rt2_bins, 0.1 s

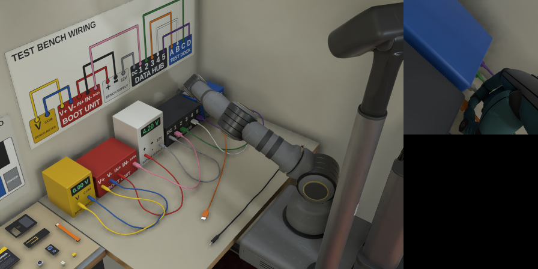R 569 -218 34, 3 -3 -100, -5 -100 3, 0, tips 13 35 90, 16 47 92, 6 38 53. Base. Camera -227 906 995, 47 -64 -61, -80 -61 2

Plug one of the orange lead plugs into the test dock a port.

0 127 128 128 128 128 130 255 128 128 128 128 128 128 128 128 128 128 128 128
